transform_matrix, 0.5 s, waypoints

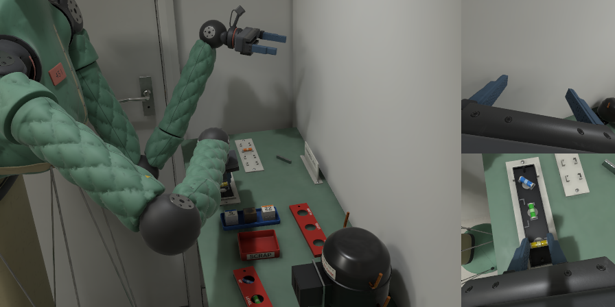R 550 55 44, 2 50 -87, 97 18 13, 33. L 728 296 374, 96 -28 -11, -28 -96 3, 110. Camera 680 -1462 986, -6 87 -49, 100 4 -5
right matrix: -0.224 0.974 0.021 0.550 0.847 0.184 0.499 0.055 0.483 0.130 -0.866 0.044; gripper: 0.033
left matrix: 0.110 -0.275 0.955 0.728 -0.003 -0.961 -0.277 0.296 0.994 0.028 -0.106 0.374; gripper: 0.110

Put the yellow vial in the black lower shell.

right matrix: -0.225 0.974 0.021 0.550 0.846 0.184 0.500 0.057 0.483 0.130 -0.866 0.040; gripper: 0.027
left matrix: 0.109 -0.275 0.955 0.728 -0.002 -0.961 -0.276 0.296 0.994 0.028 -0.106 0.374
